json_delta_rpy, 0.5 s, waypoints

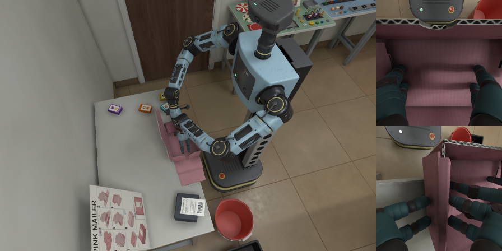R 426 -78 833, 0 41 -91, 0 91 41, 25, tips 18 -20 109, 19 21 110, -19 21 110, -19 -21 110. L 419 24 815, 0 0 -100, 1 100 0, 112, tips 19 66 131, 19 -66 131, -19 -66 131, -19 66 132. Base. Camera 542 646 2016, -13 -51 -85, -97 26 -1

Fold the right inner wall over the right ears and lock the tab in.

{"right": {"position": {"x": 0.8, "y": 0.1, "z": -0.6}, "rotation": {"roll": 0.0, "pitch": 0.1, "yaw": 0.0}, "grip": 0.21, "thumb": {"thumb_x": 0.0, "thumb_y": 0.0, "thumb_z": 0.3}, "index": {"index_x": 0.0, "index_y": -0.9, "index_z": -0.8}, "middle": {"middle_x": 0.0, "middle_y": -0.7, "middle_z": -0.1}, "ring": {"ring_x": 0.0, "ring_y": 0.3, "ring_z": -0.4}}, "left": {"position": {"x": 0.4, "y": 10.8, "z": 7.2}, "rotation": {"roll": -0.2, "pitch": 0.2, "yaw": 0.1}, "grip": 0.81, "thumb": {"thumb_x": 0.0, "thumb_y": -13.8, "thumb_z": 0.0}, "index": {"index_x": 0.0, "index_y": 13.8, "index_z": -0.2}, "middle": {"middle_x": 0.0, "middle_y": 13.6, "middle_z": 0.1}, "ring": {"ring_x": 0.0, "ring_y": -14.2, "ring_z": -0.5}}, "base": {"forward": -0.1, "left": 0.0, "turn_left": 0.0}}
